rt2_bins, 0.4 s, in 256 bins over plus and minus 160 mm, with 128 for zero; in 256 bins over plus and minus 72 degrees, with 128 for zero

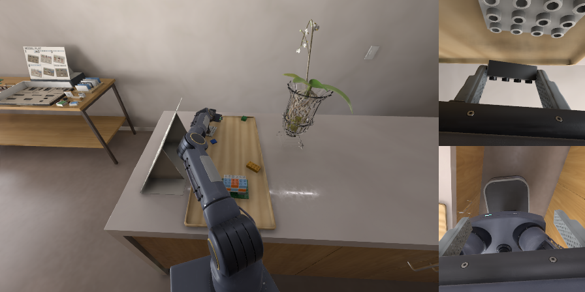R 368 -77 446, 0 0 -100, 0 -100 0, 110. L 193 979 47, 44 69 -57, -84 54 0, 64. Base. Head 76 44. Camera -9 83 679, 17 70 -70, 97 -24 0

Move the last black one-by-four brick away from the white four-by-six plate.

0 128 128 128 128 128 128 0 156 68 136 128 128 127 130 128 128 128 128 128
